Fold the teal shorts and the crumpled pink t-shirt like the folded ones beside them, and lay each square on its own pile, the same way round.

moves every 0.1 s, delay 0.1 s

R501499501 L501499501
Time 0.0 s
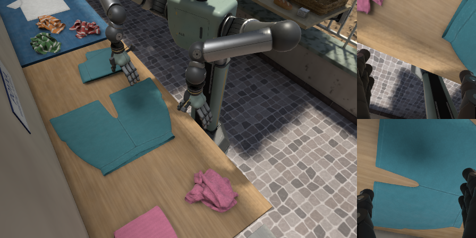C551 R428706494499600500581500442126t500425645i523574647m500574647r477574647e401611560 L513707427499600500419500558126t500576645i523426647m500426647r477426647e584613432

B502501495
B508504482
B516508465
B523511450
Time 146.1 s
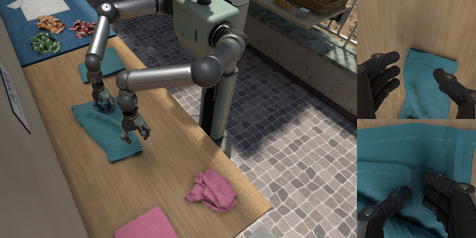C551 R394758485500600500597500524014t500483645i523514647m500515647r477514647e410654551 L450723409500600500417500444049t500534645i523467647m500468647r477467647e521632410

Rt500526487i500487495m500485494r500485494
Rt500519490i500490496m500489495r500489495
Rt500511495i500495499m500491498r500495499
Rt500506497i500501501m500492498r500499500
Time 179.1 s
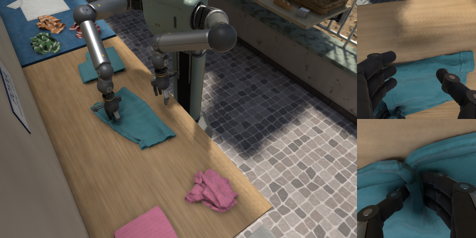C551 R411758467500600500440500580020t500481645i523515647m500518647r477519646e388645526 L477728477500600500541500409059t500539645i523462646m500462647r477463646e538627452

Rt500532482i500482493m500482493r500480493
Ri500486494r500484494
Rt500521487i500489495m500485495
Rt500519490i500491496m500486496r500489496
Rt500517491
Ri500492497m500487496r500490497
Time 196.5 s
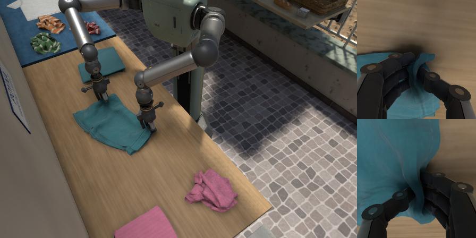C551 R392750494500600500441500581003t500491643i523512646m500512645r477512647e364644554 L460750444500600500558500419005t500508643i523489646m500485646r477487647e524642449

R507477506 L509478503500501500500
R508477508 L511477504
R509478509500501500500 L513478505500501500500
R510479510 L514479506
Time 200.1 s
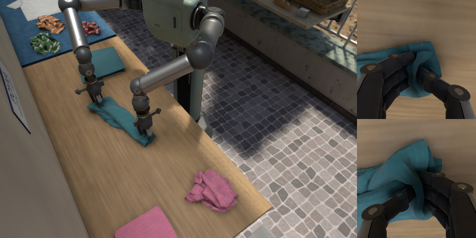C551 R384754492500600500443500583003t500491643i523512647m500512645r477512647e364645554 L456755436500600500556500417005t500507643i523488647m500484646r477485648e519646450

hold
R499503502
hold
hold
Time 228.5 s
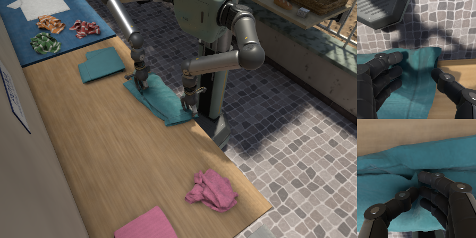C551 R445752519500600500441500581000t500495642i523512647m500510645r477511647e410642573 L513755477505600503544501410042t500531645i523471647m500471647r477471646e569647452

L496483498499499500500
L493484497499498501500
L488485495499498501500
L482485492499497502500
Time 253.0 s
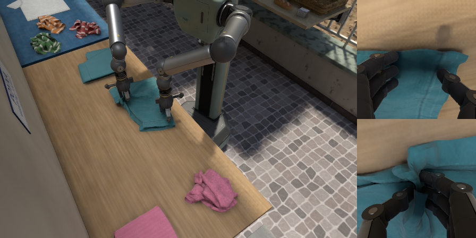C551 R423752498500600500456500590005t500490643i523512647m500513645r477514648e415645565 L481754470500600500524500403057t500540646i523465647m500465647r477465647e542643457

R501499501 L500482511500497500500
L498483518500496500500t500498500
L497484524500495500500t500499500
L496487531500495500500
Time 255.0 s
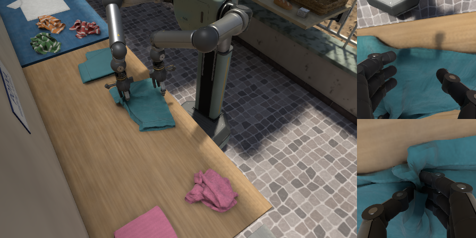C551 R423752498500600500456500590005t500490643i523512647m500513645r477514648e415645565 L471741506500600500537500407059t500539645i523462647m500463646r477463647e524638467

L490509513
L492510511500501501500
L493511509e489506508
L496513506
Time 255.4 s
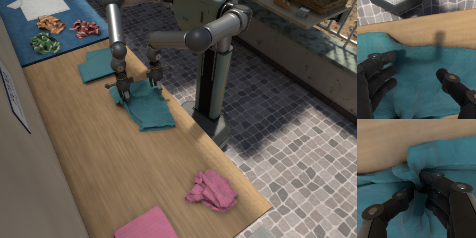C551 R423752499500600500456500590005t500490643i523512647m500513645r477514648e415645565 L466746511500600500536500407059t500539645i523462647m500463646r477463647e517642472

L497513504
L499514502500500500500
L500515502
L500516502
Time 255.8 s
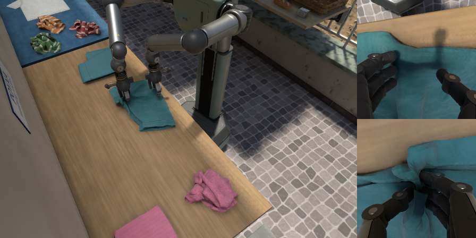C551 R423752498500600500456500590005t500490643i523512647m500513645r477514648e415645565 L464753513500600500536500407059t500539645i523462647m500463646r477463647e514646473

L500515502
L501513502
L501510501
L501506500
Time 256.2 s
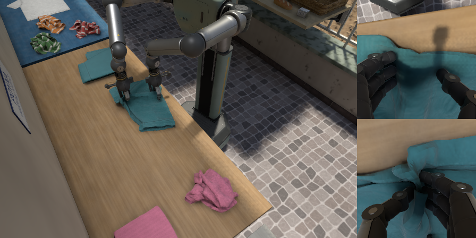C551 R423752499500600500456500590005t500490643i523512647m500513645r477514648e415645565 L464758513500600500536500407059t500539645i523462647m500463646r477463647e513650474

hold
Lr500498501
Lm500499501
Lt500498501i500502500m500501501r500501501
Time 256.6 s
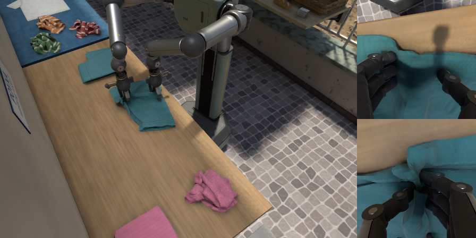C551 R423752499500600500456500590005t500490643i523512647m500513645r477514648e415645565 L464759513500600500536500407059t500540645i523462647m500463646r477463646e513650474

Lt500495500i500505500m500505500r500505500
Lt500491500i500509500m500509500r500509500
Lt500488500i500511500m500511500r500511500
Lt500488500i500512500m500512500r500512500
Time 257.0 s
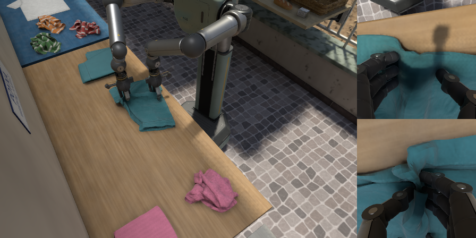C551 R423752499500600500456500590005t500490643i523512647m500513645r477514648e415645565 L464759513500600500536500407049t500536645i523469647m500469647r477468646e513650474

Lt500502500i500512500m500512500r500512500
L502505501i500512500m500512500r500512500
Li500512500m500512500r500512500
Li500506500m500505500r500510500
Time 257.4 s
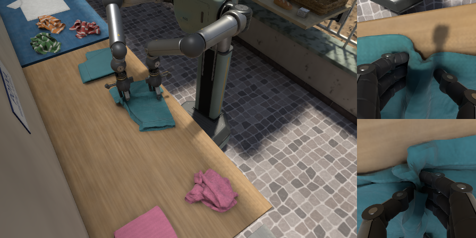C551 R423752499500600500456500590005t500490643i523512647m500513645r477514648e415645565 L463759514499600499536500407037t500536645i523481647m500480647r477479646e513650474

Li500505499m500505500r500505500
Lm500504500r500505500
Lt500487498i500507497m500506498r500505498
Lt500474493i500513495m500511495r500511495
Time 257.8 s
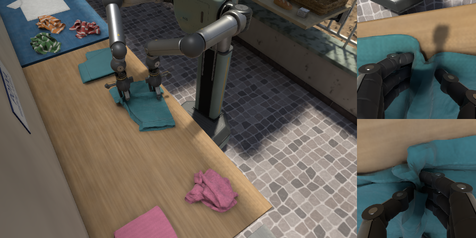C551 R423752499500600500456500590005t500490643i523512647m500513645r477514648e415645565 L463759514499600500536500407032t500536644i523487646m500486646r477486646e513650474

Lt500465488i500517493m500515493r500516493
Lt500470488i500515494m500514494r500515494
Lt500478491i500512496m500513496r500513496
Li500510497m500514496
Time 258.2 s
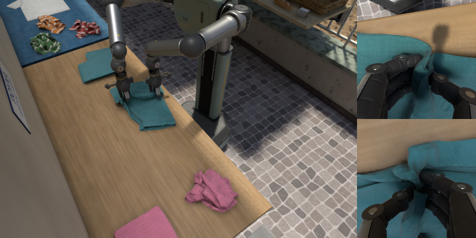C551 R423752498500600500456500590005t500490643i523512647m500513645r477514648e415645565 L463759513500600499536500407007t500518641i523500642m500493643r477496642e513650474

Lt500479491
Lt500478491i500510496m500515495r500511496
Lt500477490i500510495
Li500511495m500515494r500512495
Lt500476489r500512495
Lm500515493
Li500511495r500512495
hold
Li500510495m500515494
Lt500477490r500511495
hold
Lt500478490i500509495m500514494
Lt500478491i500509496r500510496
hold
Lt500479492i500508496m500513495
Lr500509496
Lt500480492
Lt500481492i500507496m500512495
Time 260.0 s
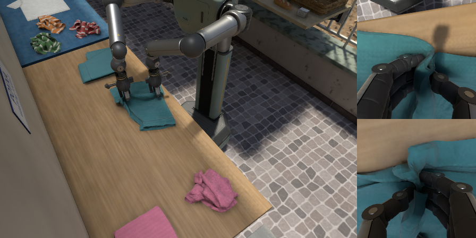C551 R423752499500600500456500590005t500490643i523512647m500513645r477514648e415645565 L463759513500600500536500407007t500520643i523502644m500495645r477498645e513650474

Lt500482493r500508496
Lt500483494i500506497m500511496r500508497
Lt500495502i500489502m500506495r500491502
Lt500480496
Lt500479495i500489502m500507495
Lt500478493m500510494
Li500497501
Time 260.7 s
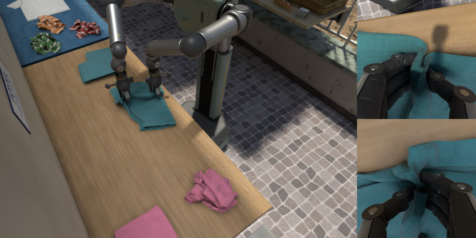C551 R423752498500600500456500590005t500490643i523512647m500513645r477514648e415645565 L464759513500600499536499407006t500515644i523491646m500491646r477491646e513650474

hold
Lm500514493
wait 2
Lm500515492
hold
Lm500516492
hold
L502504503
R500497501 L502499503
R500494501500501500500 L502493503501501500500
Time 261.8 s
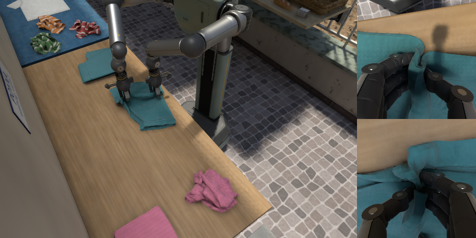C551 R423752498500600500456500590005t500490643i523512647m500513645r477514648e415645565 L464759513500600499536499407006t500512644i523489647m500488645r477489646e513650474

R501492500 L501487503
R501492500 L501483501
R501491501 L502482501
R501491501 L502481501e501486502
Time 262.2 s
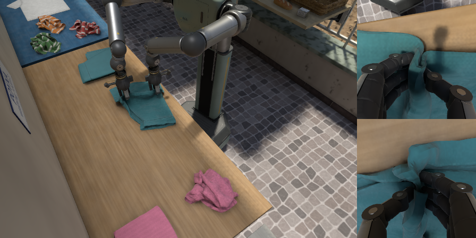C551 R423749498500600500457500590005t500490643i523512647m500513645r477514648e415643565 L464753513500600500535500406006t500511644i523489647m500488645r477487647e515646473

R500489501 L501480500
R500487501 L501480501
R501485500 L501481501
R502484500 L501481500
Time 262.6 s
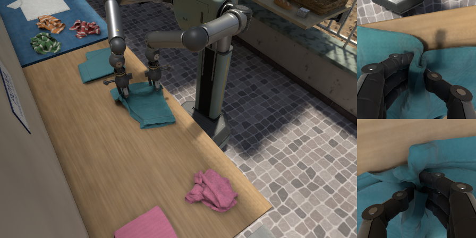C551 R422745499500600500457500590005t500490643i523512647m500513645r477514648e415641566 L464746513500600500535500406006t500511644i523489647m500488645r477487647e516641473

R501481500 L502480499500501499500
R500480501500501500500 L502481500
R500479501 L501479500500501500500
R501478501500501500500 L502479499500501500500
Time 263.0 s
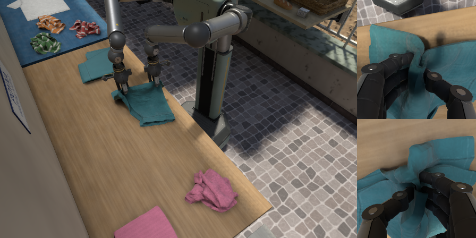C551 R422737498501600500458500591005t500490643i523512647m500513645r477514648e415635568 L464737513500600500534500406005t500511644i523489647m500488645r477487647e518635473

R501477501500502500500 L502478498500502500500
R501477501500502500500 L502477498500502500500e506484501
R500476501500503500500 L502476497500502500500e506477504
R500476502500503501500 L502476497500503500500e507474506
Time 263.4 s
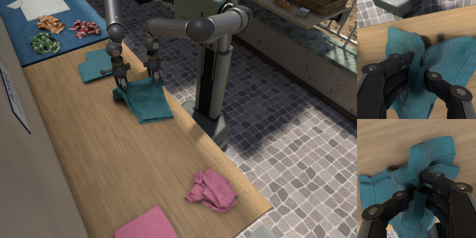C551 R422728498501600500460501591005t500490643i523512647m500513645r477514648e415632569 L464728512500600500532500405005t500511644i523489647m500488645r477487647e520630473

R500476501500503500500 L502476497500503500500e508477505
R501476501500503500500e507483500 L502476496500503500500
R501475501500504500500e510478500 L502475495500504500500
R501475501500504500500e509481501 L503475495500505500500
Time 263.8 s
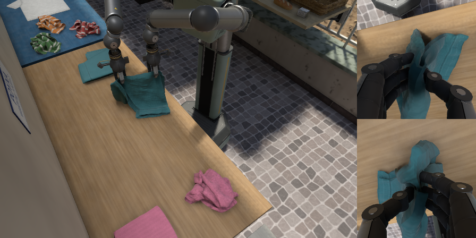C551 R422718499500600499464501593005t500491643i523512647m500513645r477514648e416625571 L465718511500600500528500404005t500511644i523489647m500488645r477487647e524620475

R500475501500505500500 L503475494500505500500
R500475502500505500500 L502476494499505500500e509481506
R500474502500507500500e506486502 L501475492499506500500e510475510
R500475502499508500500e508483503 L502475491499507499500e509478509
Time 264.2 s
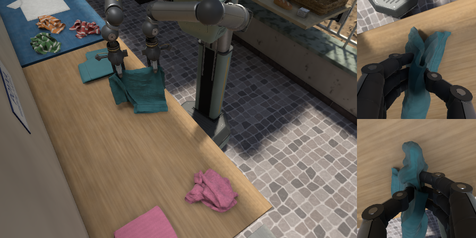C551 R422708499500600500470501596005t500491643i523512647m500513645r477514648e419618573 L465708508500600500521500402005t500511644i523489647m500488645r477487647e528613476

R501484502e506489502 L502484494499505499500
hold
hold
hold
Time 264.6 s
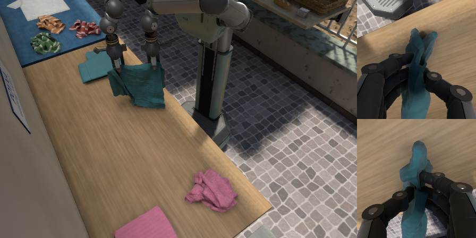C551 R422701500500600499477502597004t500491643i523512647m500513645r477514648e421613575 L466701505501600499514499401005t500511644i523489647m500488645r477487647e531607479

hold
hold
L503498501
R502498501
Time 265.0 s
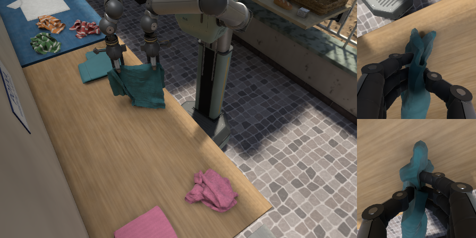C551 R422701499501600499477501597004t500491643i523512647m500513645r477514648e421613574 L466701505501600499514499401005t500511644i523489647m500488645r477487647e531607479

hold
hold
hold
hold
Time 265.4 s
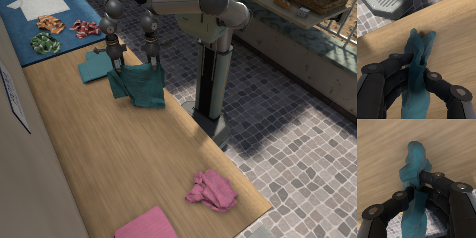C551 R422701499501600499477501597004t500491643i523512647m500513645r477514648e421613575 L466701505501600499514499401005t500511644i523489647m500488645r477487647e531607478

hold
hold
hold
hold
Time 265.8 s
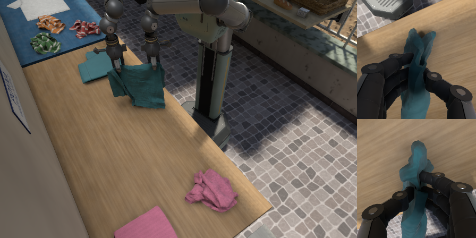C551 R422701499501600499477501597004t500491643i523512647m500513645r477514648e421613575 L466701505501600499514499401005t500511644i523489647m500488645r477487647e531607478

L501499501500500501500
R501498501500501500500 L502498500
R501489501499505500500 L502489495499505500500
R501478502498510500500e503489507 L502478488498510500500
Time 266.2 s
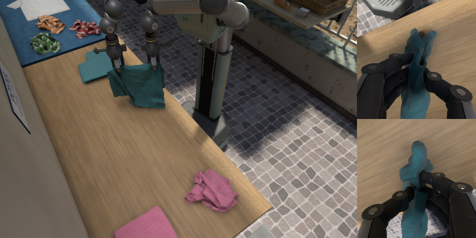C551 R422701500501600499478501597004t500491643i523512647m500513645r477514648e421613575 L466701505500600499514499401005t500511644i523489647m500488645r477487647e532607478

R501474503497512500500e506483510 L502474484497512500500
R502475504497513500500 L502475483496513500500
R503478504497513500500 L502479483496513500500
R502482503497513501500 L500482483497513500500
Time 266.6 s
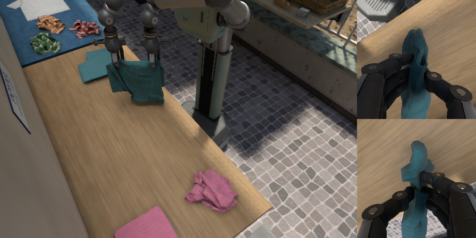C551 R422691500500600495494505600004t500491643i523512647m500513645r477514648e422607579 L466691498500600495497495400005t500511644i523488647m500488645r477487647e536601481

R502487503498512501500 L499487484497512500500
R502491503498511500500e502494505 L500491486498511500500
R503492503498511500500e504491506 L500492488498511501500
R504493504498511501500e503494505 L499493489498510501500
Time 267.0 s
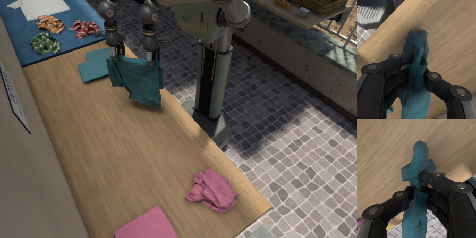C551 R422685501498600491514510598004t500491643i523512647m500513645r477514648e422603584 L466686491498600491477491403005t500511644i523488647m500488645r477487647e540597482

R504494505498510501500e500498503 L499494489498510500500
R504495504499510500500 L499495490498510500500
R503495504499510500500 L498495490498510501500
R504496503499509501500 L498495490498509501500
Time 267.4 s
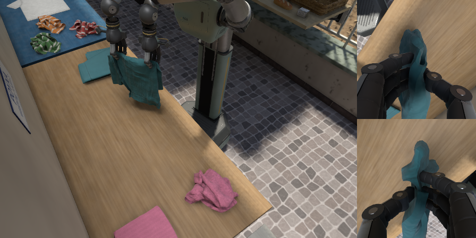C551 R424683502496599489528512595004t500491643i523512647m500513645r477514648e422603586 L465684486496599489464489407005t500511644i523488647m500488645r477487647e540596483

R504495503498509501500 L499495491498509501500
R505496503499509501500 L499496492499509501500
R504496504499508501500 L498497492499508501500
R504497503499507501500e504495501 L498497493499507501500
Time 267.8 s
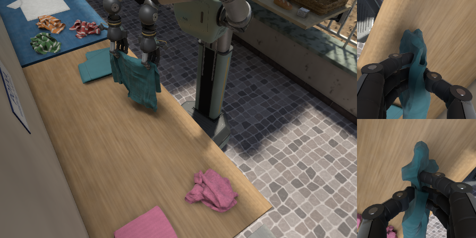C551 R425682503494599488541514590004t500491643i523512647m500513645r477514648e422602587 L464682482493599488452486413005t500511644i523488647m500488645r477487647e542595483

R504497503499507500500e506493501 L498497494499507501500
R505497503499507500500e505494500 L498497494499507501500
R504498503499507501500e503497499 L498498494499507501500
R504498503499507501500 L498498495499506500500
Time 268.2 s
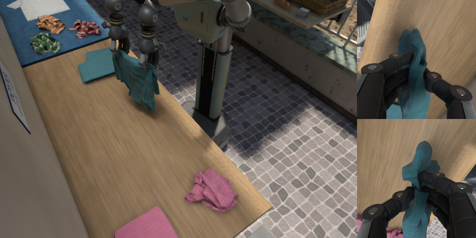C551 R426681505491599487551516585004t500491643i523512647m500513645r477514648e424599588 L462681478491599487442484420005t500511644i523488647m500488645r477487647e543595483

R504498503500506501500 L499498496499506500500
R503499503500505500500 L498498496499506501500
R504499502499505500500 L499499496499505501500
R503499502499505500500 L499499497499504501500e499499502
